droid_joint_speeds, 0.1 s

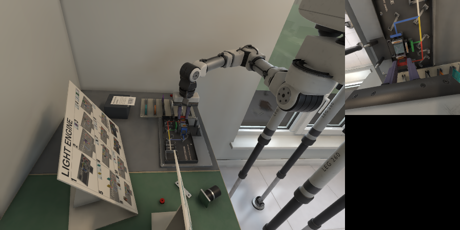R joints 91 92 -93 126 89 -86 -56, 582 -188 876, 0 0 -100, 100 0 0, 25. Torso joints 635. Base. Camera 751 476 1389, -14 -79 -60, -99 10 10

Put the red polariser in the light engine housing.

[-0.02, -0.07, -0.11, -0.01, -0.11, 0.05, 0.02, 1.00, 0.000, 0.000, 0.000, 0.00]
